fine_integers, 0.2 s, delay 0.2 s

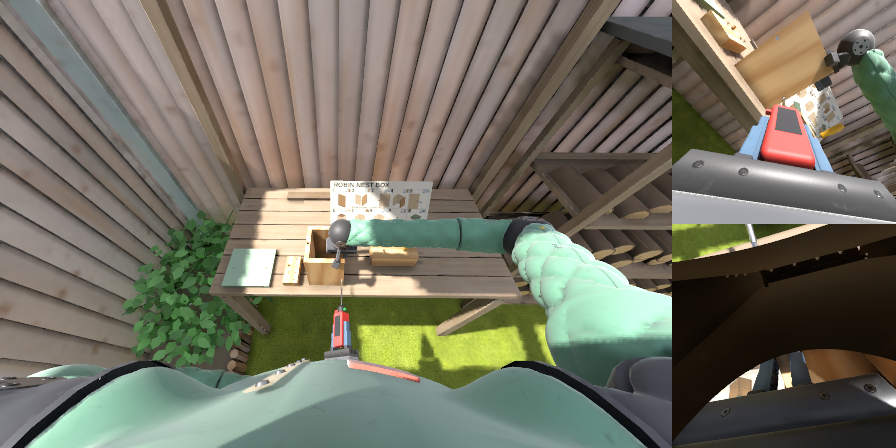R 592 -22 847, 17 -1 -99, 1 100 -1, 15. L 327 -18 823, 100 -2 0, -1 -70 71, 42. Base. Head 0 52. Camera 136 -1 1643, 61 0 -79, 0 -100 0
59191,-2199,84684,148,29754,-184,1545,32711,-1780,82266,17576,7193,17441,4186,0,0,0,4,9055

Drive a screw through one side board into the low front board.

57986,-2114,84655,23,29888,-313,33,33848,-1693,82398,17517,7155,17517,3197,5,2,-2,1,9047
